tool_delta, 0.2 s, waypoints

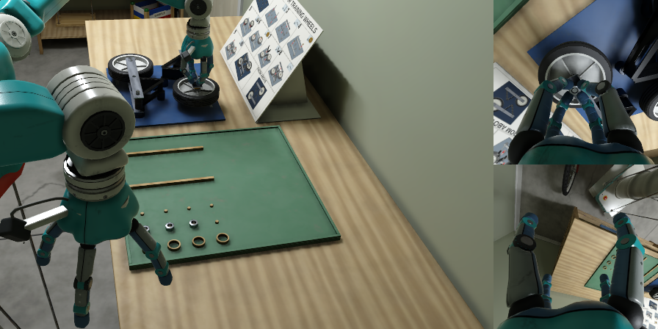R -124 503 439, -1 100 0, 12 0 99, 126, tips 0 -73 123, 72 0 123, 0 72 123, -72 0 123. L -73 737 1320, 0 100 0, -87 0 -50, 14, tips 0 13 124, 14 0 123, 0 -15 124, -11 0 123. Base. Camera 1677, 5 61 79, 100 -9 0

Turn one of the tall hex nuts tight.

R500500500 L501500499500500522486t500497498i495500498m501505498r504500498 B500500500
